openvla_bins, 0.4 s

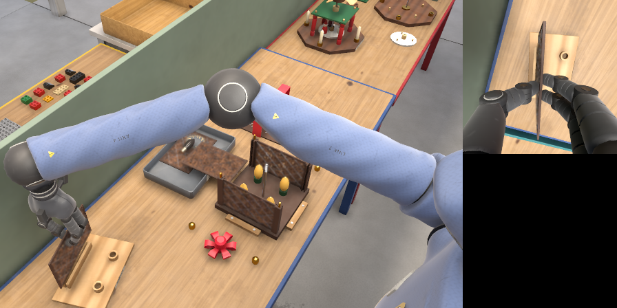R -427 212 1167, 3 70 71, 98 14 -17, 0, tips 0 -12 176, 15 10 178, -15 10 178. Base. Camera 1161, 2 -70 -72

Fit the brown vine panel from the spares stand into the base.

187 93 120 125 133 134 0 128 128 128 128 128 128 128 128 128 128 128 128
